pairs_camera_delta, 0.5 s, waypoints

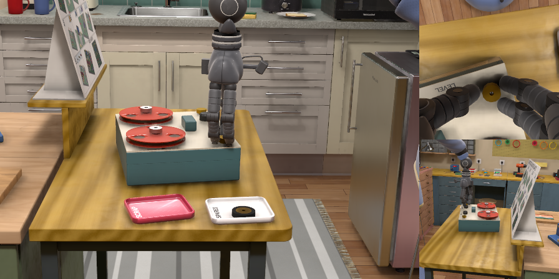R 30 -16 1465, -2 96 29, -16 29 -94, 23, tips 0 -23 177, 15 22 178, -15 22 178. Base. Camera 512, 2 -96 -29

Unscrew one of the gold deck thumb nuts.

position x=+2 y=+2 z=-1 rotation rx=-1.2 ry=+48.4 rz=+14.5 grip=-1 thumb thumb_x=+0 thumb_y=+0 thumb_z=+0 middle middle_x=+0 middle_y=-1 middle_z=+0 | base forward=+0 left=+0 turn_left=-0.1
